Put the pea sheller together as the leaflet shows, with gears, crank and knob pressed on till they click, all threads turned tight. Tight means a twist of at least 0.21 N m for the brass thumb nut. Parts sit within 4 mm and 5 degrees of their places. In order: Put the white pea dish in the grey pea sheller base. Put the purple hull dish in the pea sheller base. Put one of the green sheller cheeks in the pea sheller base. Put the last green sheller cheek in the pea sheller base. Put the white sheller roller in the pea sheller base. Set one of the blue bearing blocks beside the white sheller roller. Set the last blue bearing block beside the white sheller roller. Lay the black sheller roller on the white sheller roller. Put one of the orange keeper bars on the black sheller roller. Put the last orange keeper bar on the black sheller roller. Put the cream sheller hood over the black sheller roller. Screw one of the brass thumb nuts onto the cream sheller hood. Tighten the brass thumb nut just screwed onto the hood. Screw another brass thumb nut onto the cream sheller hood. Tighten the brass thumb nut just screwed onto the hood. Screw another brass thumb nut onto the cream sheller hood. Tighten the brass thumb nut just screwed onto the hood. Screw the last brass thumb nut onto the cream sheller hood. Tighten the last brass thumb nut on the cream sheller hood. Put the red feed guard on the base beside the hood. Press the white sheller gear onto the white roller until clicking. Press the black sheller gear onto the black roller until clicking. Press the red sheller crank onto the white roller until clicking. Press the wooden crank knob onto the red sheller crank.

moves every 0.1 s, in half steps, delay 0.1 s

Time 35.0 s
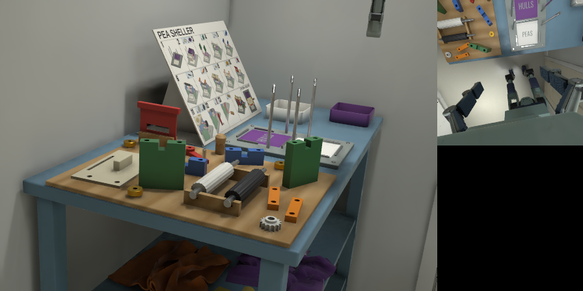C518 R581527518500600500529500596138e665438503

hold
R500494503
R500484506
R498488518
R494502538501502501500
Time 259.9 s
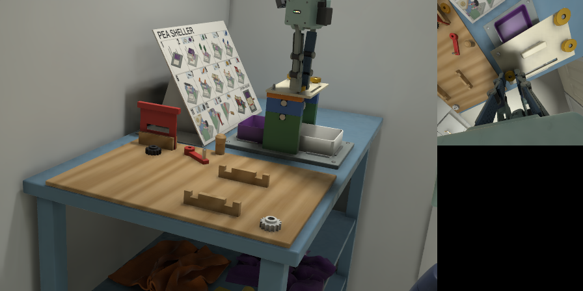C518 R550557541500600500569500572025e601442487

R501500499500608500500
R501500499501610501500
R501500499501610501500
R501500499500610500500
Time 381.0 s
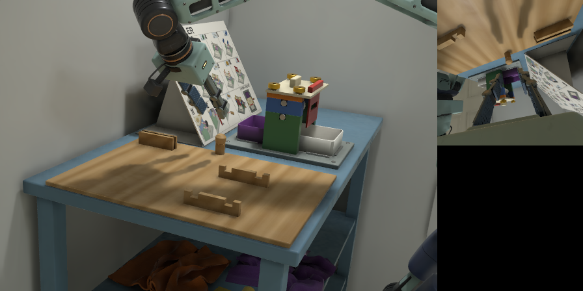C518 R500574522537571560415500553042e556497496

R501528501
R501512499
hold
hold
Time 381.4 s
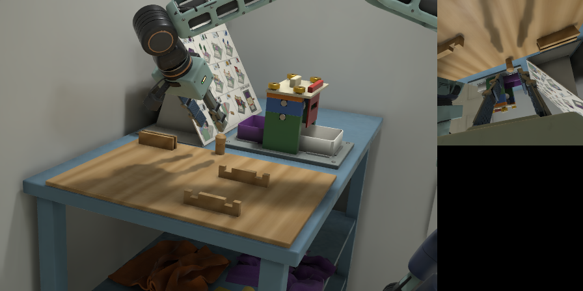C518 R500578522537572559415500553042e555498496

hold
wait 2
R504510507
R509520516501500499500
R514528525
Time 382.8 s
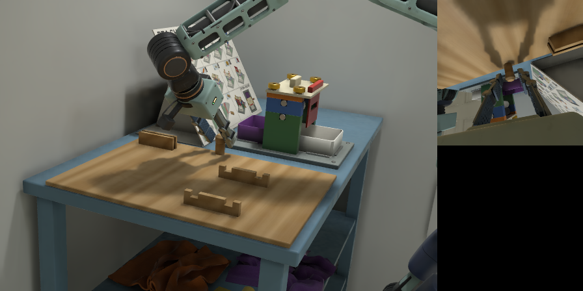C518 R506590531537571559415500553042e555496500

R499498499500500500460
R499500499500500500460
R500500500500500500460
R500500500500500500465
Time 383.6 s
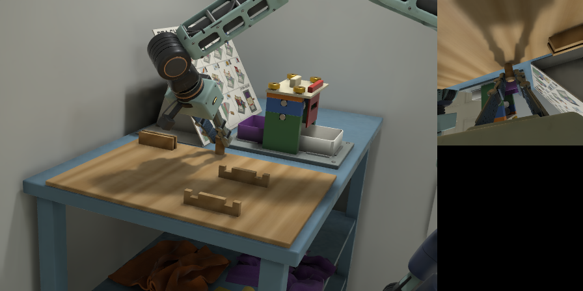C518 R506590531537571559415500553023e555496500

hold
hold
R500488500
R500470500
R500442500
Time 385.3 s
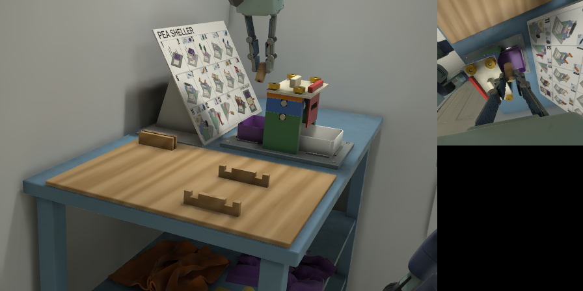C518 R532551562512599511412505548023e597449527

R571484584458496522500e554490548
R569484580458496522500
R568484581458496522500
R568486581458496522500
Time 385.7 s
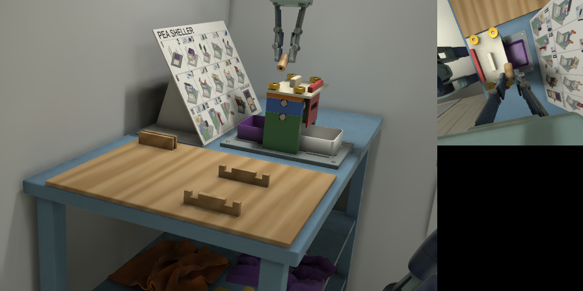C518 R547547580495598479410505544023e610446539

R568488579459496523500
R569496580459498523500
R568508579461498522500
R557538567466498519500
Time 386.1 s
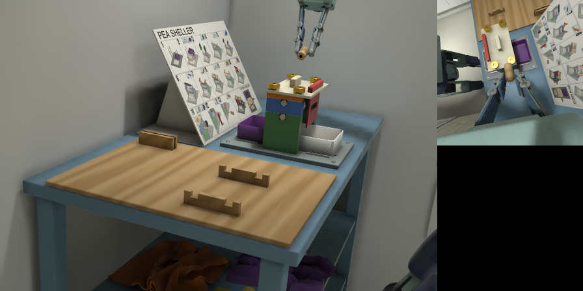C518 R562545598479584450409502541023e616454559

R545566553474498516500
R528590531482498510500
R513604515491498505500
R504610504
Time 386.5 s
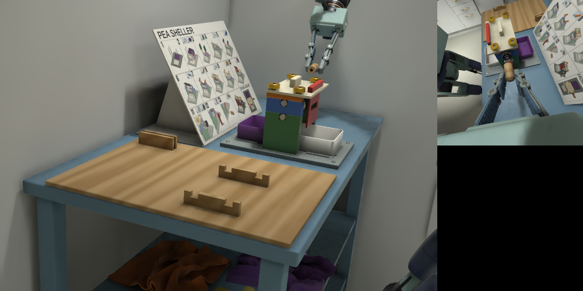C518 R570563608471570435408499539023e620475582

R501608501
R501600499
R500590497e485542519
R499568496
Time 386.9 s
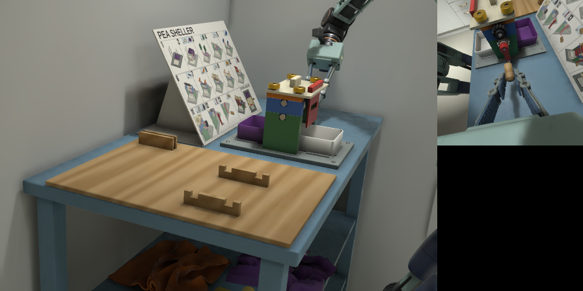C518 R570583609472570435408499539023e619483587

R496546493
R496522490
R496506490
R497500494
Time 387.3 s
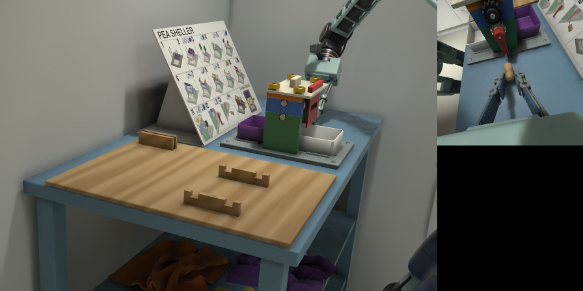C518 R570591607472571435408499539023e616488589

hold
hold
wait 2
R499500499499500499500
R497500494
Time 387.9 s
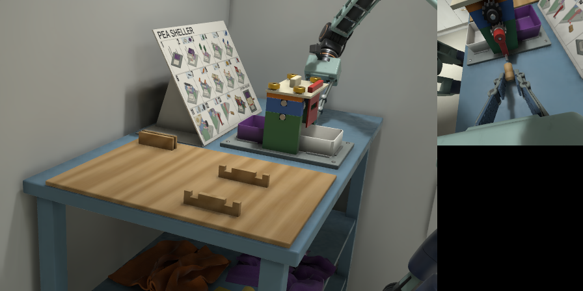C518 R569591606472571435408499539023e616488589

R496502493497500497500
R495500491
R495500491
R496500490
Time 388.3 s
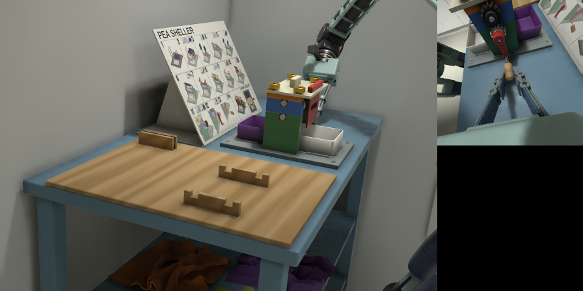C518 R569592605473570434408501539023e615488588

R495500488
R493500490
R495500491
R496500490
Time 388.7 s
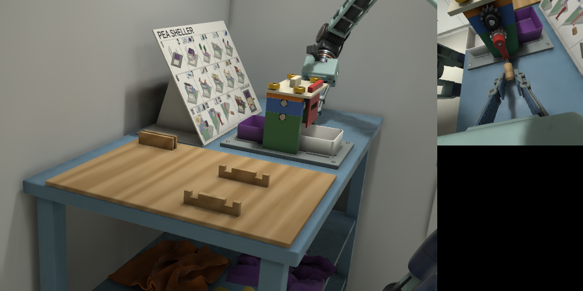C518 R567592602473570434408501539023e615487587

R496498490
R496498490
R495500491
R495500488
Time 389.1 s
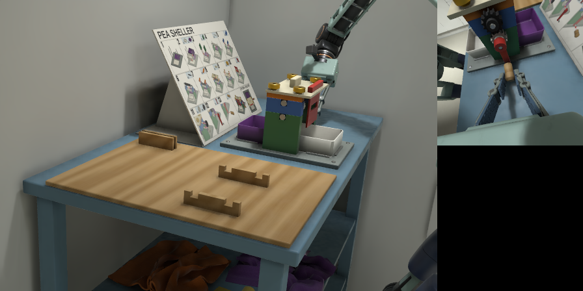C518 R567592600473570434408501539023e615485587

R496500490
R495500491
R495500491
R496500490
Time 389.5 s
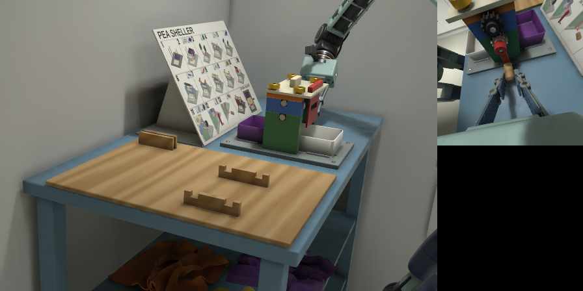C518 R566592598473570434408501539023e614485586

R496500490
hold
R500500500
hold
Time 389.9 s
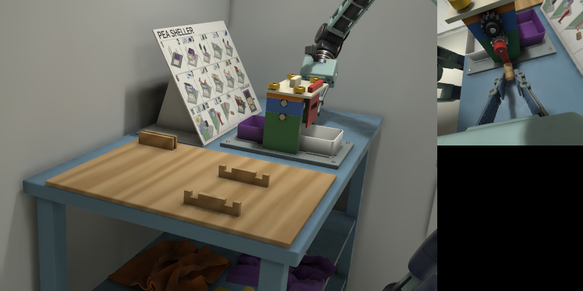C518 R566592598473571435408501539023e614484586

hold
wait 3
R497500494
R496500493500498500500
R495500488
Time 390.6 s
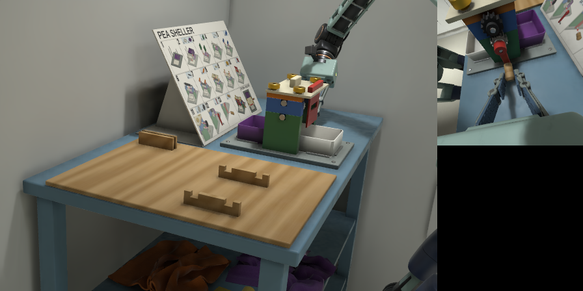C518 R566592598473571435408501539023e614484586

R492500485
R492500483
R491500481
hold
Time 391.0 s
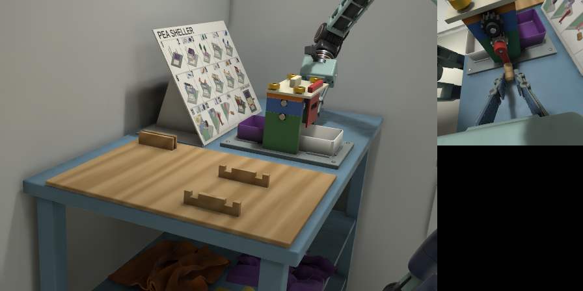C518 R566592598473572435408501539023e614483585

hold
R494500487
R496500493
R499500499
R500498503
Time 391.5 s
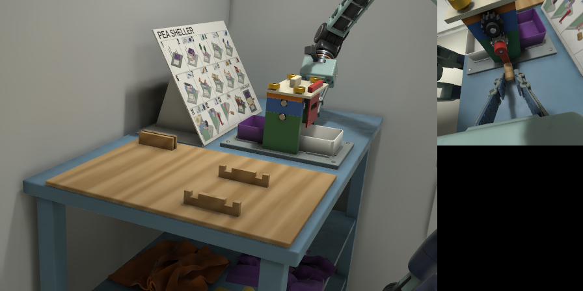C518 R566592598473571435408501539023e614484585

R503498506
R504500507
R504500507
R504500507
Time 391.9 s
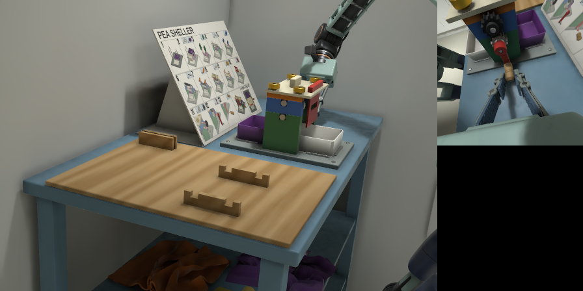C518 R566592599473570434408501539023e614485586

hold
hold
R500500500500500500500
hold
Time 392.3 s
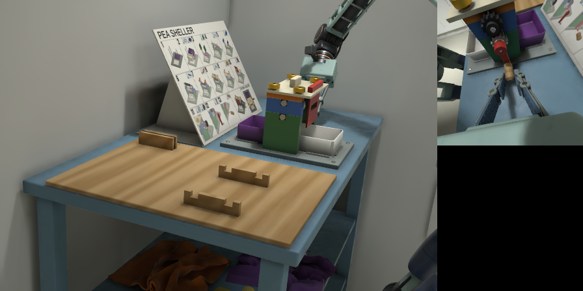C518 R566592599473570434408501539023e614485586

hold
hold
R501500501500500500519
hold
hold
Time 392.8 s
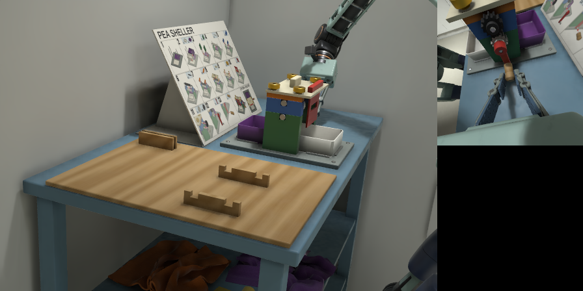C518 R566592599473570434408501539031e615485587

hold
R501496504
R506486516
R516470523501500499540
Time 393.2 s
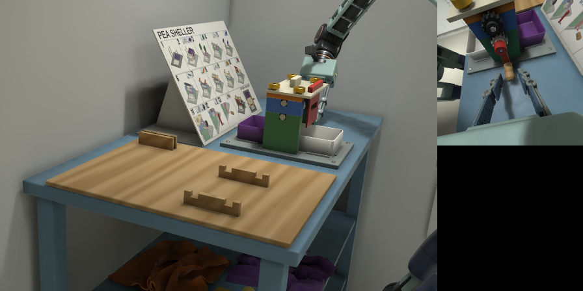C518 R566591599473570434408501539042e615485587

R523444522501500499540
R528420513500500500540
R531404499500500500540
R533398489500500500540
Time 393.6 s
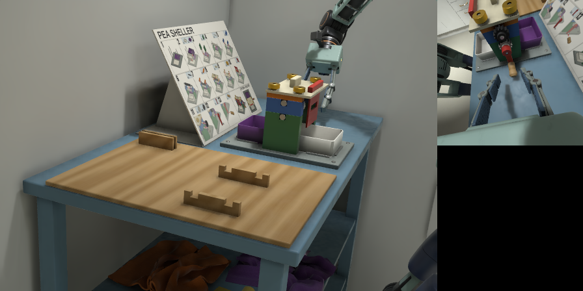C518 R571580603473571434408501539062e618480584

R532400485500500500540
R528414486497500500540
R522432488497498500534
R516452494
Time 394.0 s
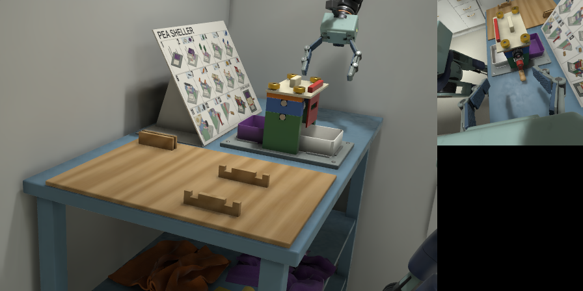C518 R578557600473571435408501539125e625464574

R510472496
R504488499
hold
hold
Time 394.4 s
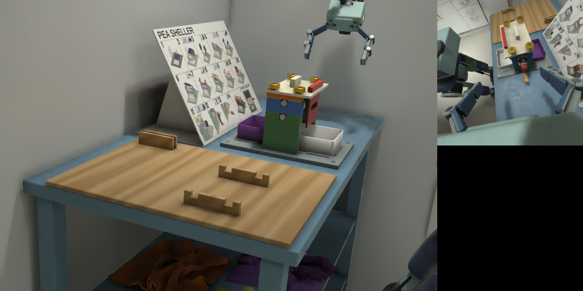C518 R580552600474571434408501538138e625463572

hold
hold
hold
hold
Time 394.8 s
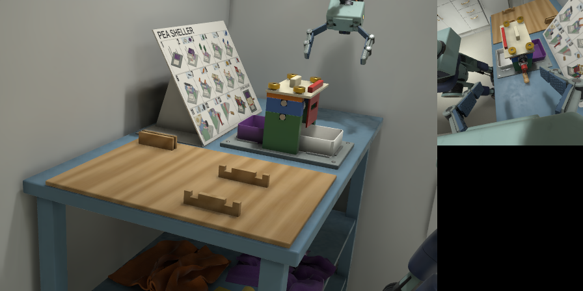C518 R580552600474571434408501538138e625463573

hold
hold
hold
hold
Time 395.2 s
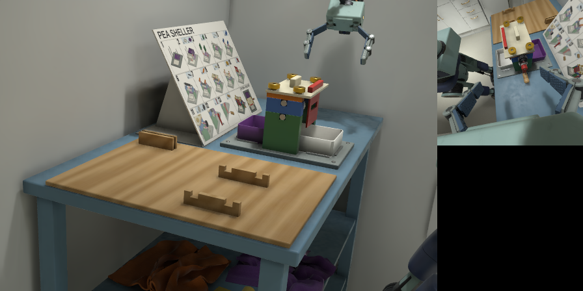C518 R580552600474571434408501538138e625463573

done
